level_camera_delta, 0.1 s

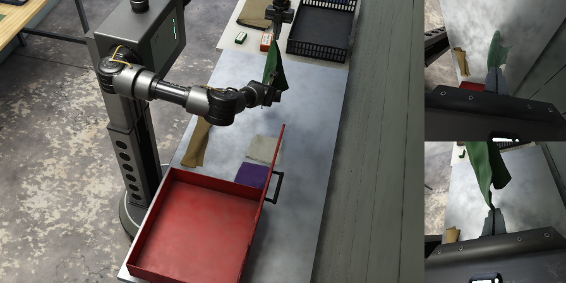R 202 1300 1327, 16 69 70, 98 -1 -22, 2. L 240 1150 1522, -8 97 -21, 94 0 -34, 2. Base. Camera 1545, -2 77 64, 100 3 0

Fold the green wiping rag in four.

R497498498491507503501 L508525514502499499501 B500500500
